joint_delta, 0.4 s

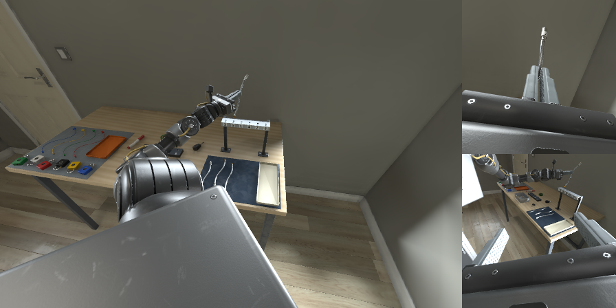R joints 71 38 -56 97 -52 46 -137, 494 -62 1201, -32 93 -16, 88 36 30, 110. L joints -24 52 44 98 -7 0 -123, 479 748 1166, 94 27 18, 28 -96 0, 5. Torso joints 788. Camera 90 75 1491, 35 66 -66, 89 -47 0

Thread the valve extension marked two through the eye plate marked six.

R500499499499500501499500 L512507488481505508496495
